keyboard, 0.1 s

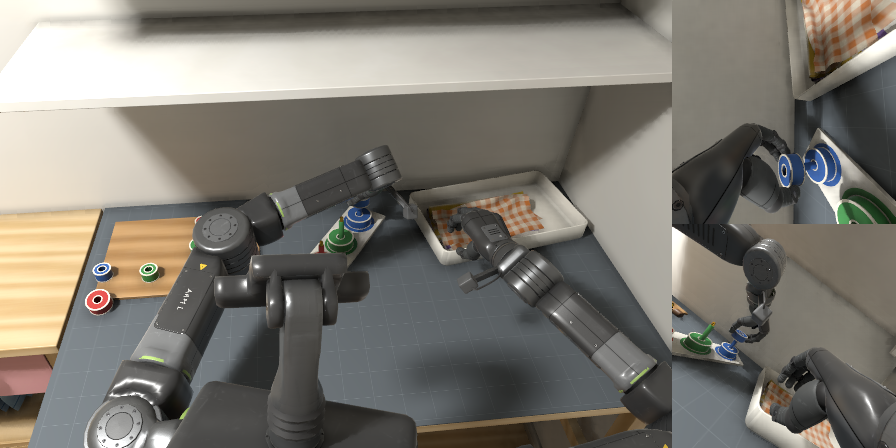R 246 748 792, -19 79 58, -24 -61 75, 30, tips 15 24 124, 21 69 125, 4 69 125, -13 70 122, -28 72 109. L 60 766 953, -47 82 32, -59 -3 -81, 41, tips 15 -17 124, 23 -74 125, 6 -72 125, -10 -43 56, -22 -42 51. Base. Camera 855, 0 67 74, 100 -1 0

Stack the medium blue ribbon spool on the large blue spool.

R> x1 L> f3 x15
